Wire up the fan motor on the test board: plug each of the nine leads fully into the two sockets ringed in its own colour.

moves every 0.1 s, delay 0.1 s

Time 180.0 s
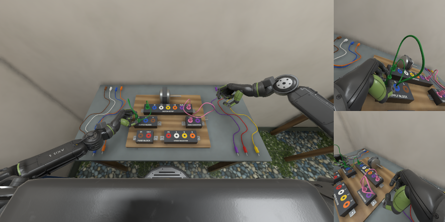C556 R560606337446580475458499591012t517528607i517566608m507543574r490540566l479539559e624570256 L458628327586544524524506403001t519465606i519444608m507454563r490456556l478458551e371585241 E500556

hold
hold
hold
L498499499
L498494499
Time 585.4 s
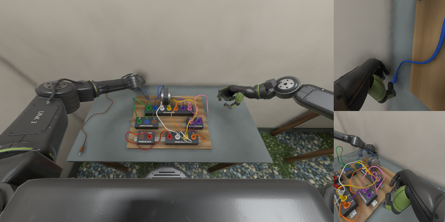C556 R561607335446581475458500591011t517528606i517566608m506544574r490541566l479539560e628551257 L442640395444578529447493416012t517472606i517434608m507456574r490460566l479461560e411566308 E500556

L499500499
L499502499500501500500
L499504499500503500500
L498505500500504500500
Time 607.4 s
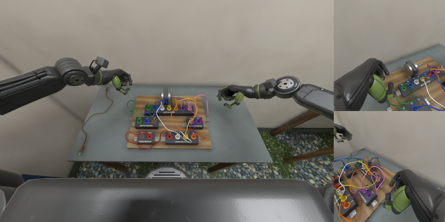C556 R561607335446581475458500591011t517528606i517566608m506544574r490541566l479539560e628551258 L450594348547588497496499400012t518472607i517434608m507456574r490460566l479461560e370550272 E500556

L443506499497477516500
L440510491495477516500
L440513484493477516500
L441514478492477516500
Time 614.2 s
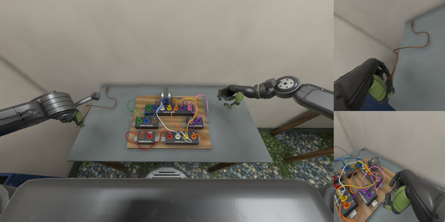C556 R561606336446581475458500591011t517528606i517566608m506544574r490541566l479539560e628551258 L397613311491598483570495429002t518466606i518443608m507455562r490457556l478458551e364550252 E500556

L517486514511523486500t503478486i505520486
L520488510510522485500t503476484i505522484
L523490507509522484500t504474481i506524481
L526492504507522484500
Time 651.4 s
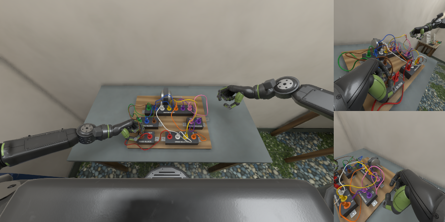C556 R561607336446581475458500591011t517528606i517566608m506544574r490541566l479539560e628551258 L465629303574561472459508409002t519466608i519443608m507455563r490457556l478458550e367568254 E500556

L500504499
L500504499
L500503499
L499503499
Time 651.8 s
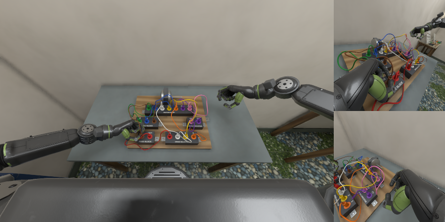C556 R561607336446581476458500591011t517528606i517566608m506544574r490541566l479539560e628551258 L465630303574561472459508409002t520466608i518443608m507455563r490457556l478458550e367569254 E500556

hold
hold
L500499499
hold
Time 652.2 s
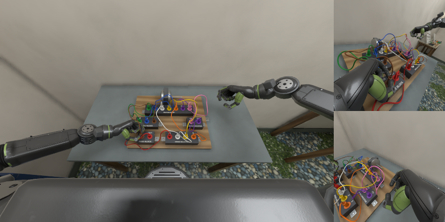C556 R561607336446581476458500591011t517528606i517566608m506544574r490541566l479539560e628551258 L465630303574561472459508409002t520466608i518443608m507455563r490457556l478458550e367570254 E500556

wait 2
Lt502472479
Lt501476484i505521484m500500502r500500502l500500501
Lt500489493i502508494m500501506r500503503l501501503
Lt498501499i499496498r500502506l500501505
Lt498504499i499493499m500501508r500502508l501502507
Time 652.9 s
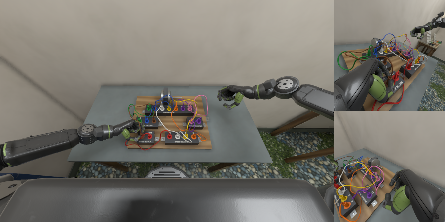C556 R561607336446581475458500591011t517528606i517566608m506544574r490541566l479539560e628551258 L465630303574561472459507409001t519466608i519443608m507456565r490458557l478459552e367569254 E500556

L499499500t498505499i499492500m500500503
Lt498505500m500500502r500500504l500501504
Li500499500m500500502l500500502
Li500501500m500500503l500500501
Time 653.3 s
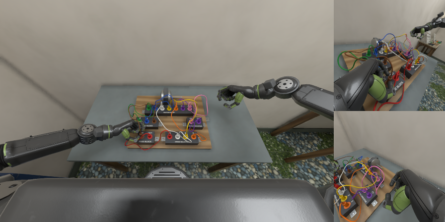C556 R561607336446581476458500591011t517528606i517566608m506544574r490541566l479539560e628551258 L465630303574561472459507409009t518470606i518435608m507456571r490460565l479461559e367569254 E500556

hold
L500499499499501501500
L501495498498502504500
L501489498498502506500
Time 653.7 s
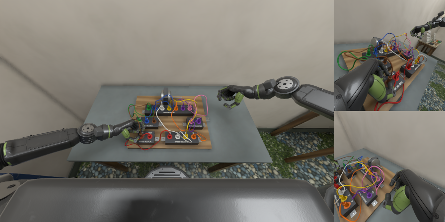C556 R561607336446581476458500591011t517528606i517566608m506544574r490541566l479539560e628551258 L465630303573562470458506409010t517471606i518436608m507457574r490460566l479461560e367569255 E500556

L500487499498502506500
L501490498499501505500t500499500
L500494498t501498500e500493503
L500497499500500501500e499500498
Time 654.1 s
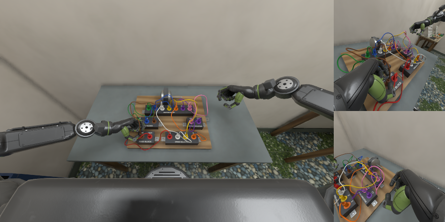C556 R561607336446581475458500591011t517528606i517566608m506544574r490541566l479539560e628551258 L466626302567567467456500410010t517471607i518436608m507457574r490460566l479461560e366561259 E500556

Le500502499
hold
hold
hold
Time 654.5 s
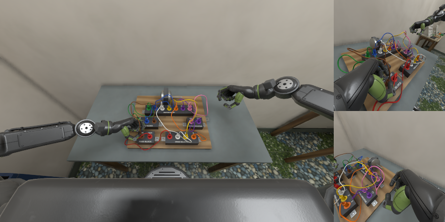C556 R561607336446581475458500591011t517528606i517566608m506544574r490541566l479539560e628551258 L466626302566567467456500410009t518470607i518436608m507457574r490460566l479461560e366561259 E500556

Lt500496500i500505500
hold
Li501505500
Lt500498500i501505500
Lt500498500i501505500
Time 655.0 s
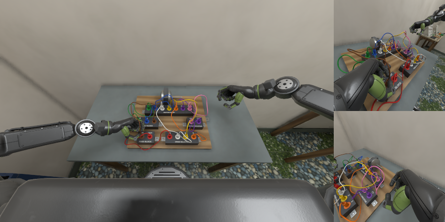C556 R561607336446581475458500591011t517528606i517566608m506544574r490541566l479539560e628551258 L466626302566567467456500410002t518466607i518441608m507457574r490460566l479461560e366561259 E500556

Lt500501500i500505500
Lt500503500i500505500
Li500505500
Li501505499
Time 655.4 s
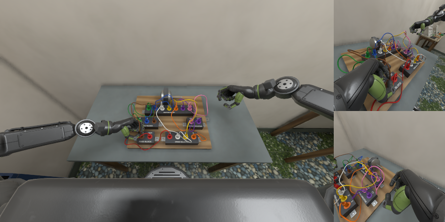C556 R561607336446581475458500591011t517528606i517566608m506544574r490541566l479539560e628551258 L466626302566567467456500410000t518467607i519447608m507456574r490460566l479461560e366561259 E500556

Li501505499
Lt500494497i501505496m500500499l500500499
Lt502484492i503513490m500500497r500500497l500500498
Lt503476486i505519483l501500497
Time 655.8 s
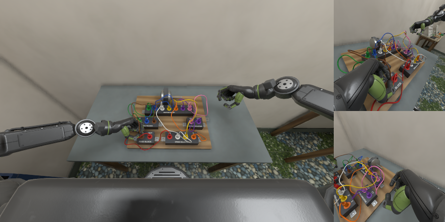C556 R561607335446581475458500591011t517528606i517566608m506544574r490541566l479539560e628551258 L466626302566567467456500410000t518465606i519450608m507456574r490460566l478461559e366561259 E500556

L499500499t504475483i506522480m500500497r500500497
L499501499t503478486i505519484m500500497r500500497l501499497
L499503499t502482490i504516488m500500497
L499505499t501486493i503513491m500500497r500500497l500500498
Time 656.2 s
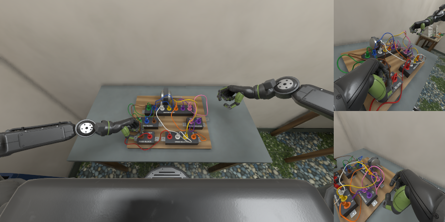C556 R561607336446581476458500591011t517528606i517566608m506544574r490541566l479539560e628551258 L466626302567567467456500410000t518462605i520451606m507456570r490460562l479460556e366561259 E500556

L499507499t501489495i502511493m500500497r500500497l500500498
L499509499t501492497i502509495m500500497
L499509499t500495498i501506497m500500499r499499499l500499499
L498510499t500494498m500500501r499499501l500500501
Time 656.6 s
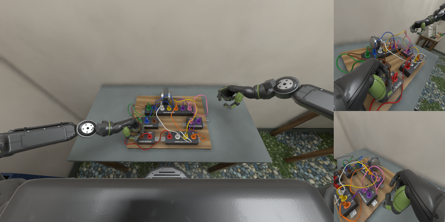C556 R561607336446581476458500591011t517528606i517566608m506544574r490541566l479539560e628551258 L466628303567567468456500410000t518463605i520451607m507456566r491460559l479460553e367562260 E500556

L498512498i501507496m499500502r500499502l500500502
L497513498t500492497m499500502
L498500500500500500500i501508496
L498499500499500500500t500491497m500500501
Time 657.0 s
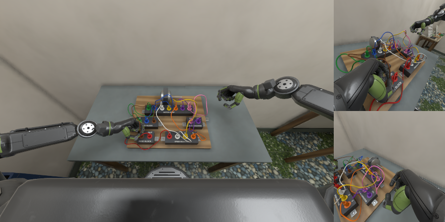C556 R561607336446581476458500591011t517528606i517566608m506544574r490541566l479539560e627551259 L465628303567567468456501410000t519463604i521451606m506456568r490459560l478460555e366563260 E500556

Li501509494
Lt501490495i502510493
L499501499t501489495
Li502511493
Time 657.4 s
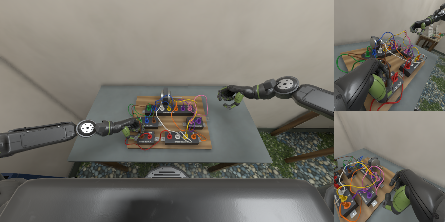C556 R561607336446581475458500591011t517528606i517566608m506544574r490541566l479539560e628551258 L466627303567567467456500410000t518463605i520451607m506456568r490459561l478460555e367562259 E500556

L499499499t501488494i502511492
Li502512492m500500499
Lt501487493i503513491l500500499
Lr499500499
Lt501486492i503514490
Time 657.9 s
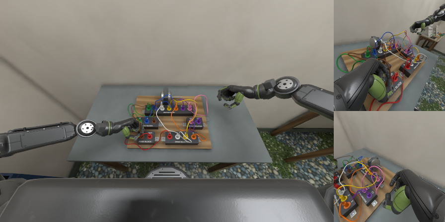C556 R561607336446581475458500591011t517528606i517566608m506544574r490541566l479539560e628551258 L466627302567567467456500410000t518463606i520451607m506456568r490459560l478460554e367562259 E500556

Lt501485491i503514489
Lt502484491i504515489m500500499
Li504515488
Lt502483490i504516488r500499499
Lt502486492i503512490r500499500
Lt501495497i501500496m500500502r500500502l501500502
Lt500506501i499487500m500500505r500501505l500500502
Lt500510501i498484500m500500504r500500504l501502503
Lt499512502i497485501m500500506r500500502l501502503
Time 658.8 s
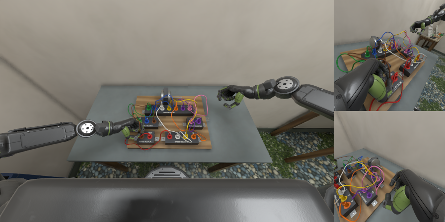C556 R561607336446581476458500591011t517528606i517566608m506544574r490541566l479539560e628551258 L466628302567567467456500410000t518462605i520447607m506457569r490459562l478460556e367562259 E500556

Lt499506501i498493501r500500502l501501503
hold
Lt500499500i500501500
Lr500501501
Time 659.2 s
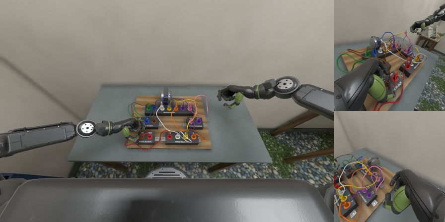C556 R561607336446581475458500591011t517528606i517566608m506544574r490541566l479539560e628551258 L466627302567567467456500410012t518472607i517434608m506457575r490459566l479461559e367562259 E500556

hold
L499498499
L498497499
L494493499500501501500
L490487499
L484480500
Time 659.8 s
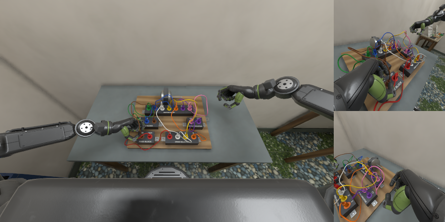C556 R561607336446581475458500591011t517528606i517566608m506544574r490541566l479539560e628551258 L465626302566567467455500411012t518472607i517434608m506457575r490460566l479461559e366561258 E500556

L478476501
L473473503500500501500
L470472505501500502500
L467473509501500502500
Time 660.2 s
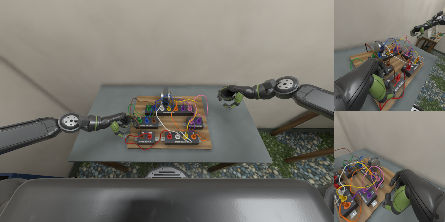C556 R561607336446581475458500591011t517528606i517566608m506544574r490541566l479539560e628551258 L455616303565568467455499411012t518472607i517434608m506457575r490460566l479461559e363555249 E500556

L466475514501500503500
L467479519502500504500
L470483523502500504500
L473488527502500504500
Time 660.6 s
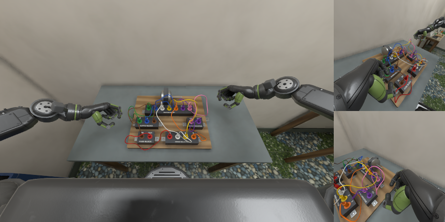C556 R561607336446581476458500591011t517528606i517566608m506544574r490541566l479539560e628551258 L441606310562572469456499410012t518472607i517434608m506457575r490460566l479461559e362549242 E500556

L478492530502499505500
L483495528502499505500
L487497524502499504500
L491499518
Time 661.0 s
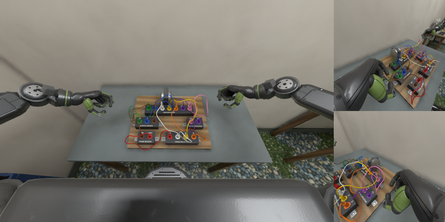C556 R561607336446581475458500591011t517528606i517566608m506544574r490541566l479539560e628551258 L430602322557577471456499410012t518472607i517434608m506457575r490460566l479461559e363551247 E500556

L495499512501500502500
L498499506
L499499501
hold
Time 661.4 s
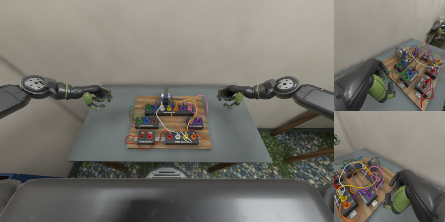C556 R561607335446581475458500591011t517528606i517566608m506544574r490541566l479539560e628551258 L428602328555579472457499410012t518472607i517434608m506457575r490460566l479461559e364552251 E500556

hold
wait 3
L501499499
hold
L501499499501500500500
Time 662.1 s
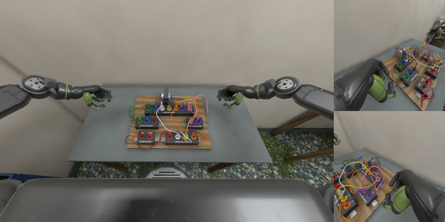C556 R561607336446581475458500591011t517528606i517566608m506544574r490541566l479539560e628551258 L428603328555579472457499410012t518472607i517434608m506457575r490460566l479461559e364552251 E500556

hold
hold
hold
hold
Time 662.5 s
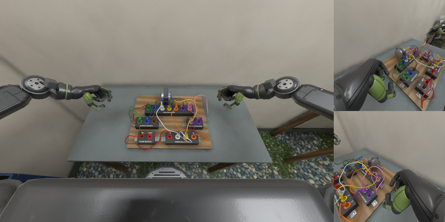C556 R561607336446581475458500591011t517528606i517566608m506544574r490541566l479539560e628551258 L428603328555579473457499410012t518472607i517434608m506457575r490460566l479461559e364552251 E500556

hold
hold
hold
hold
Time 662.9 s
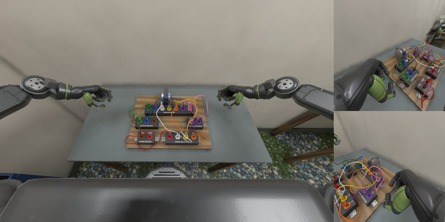C556 R561607336446581475458500591011t517528606i517566608m506544574r490541566l479539560e628551258 L428603328555579473457499410012t518472607i517434608m506457575r490460566l479461559e364552251 E500556

hold
hold
hold
hold
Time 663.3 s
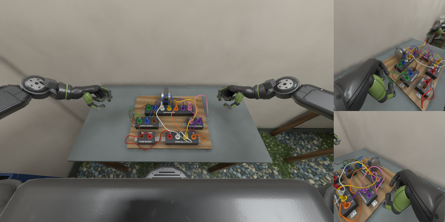C556 R561607336446581475458500591011t517528606i517566608m506544574r490541566l479539560e628551258 L428603328555579473457499410012t518472607i517434608m506457575r490460566l479461559e364552251 E500556

done
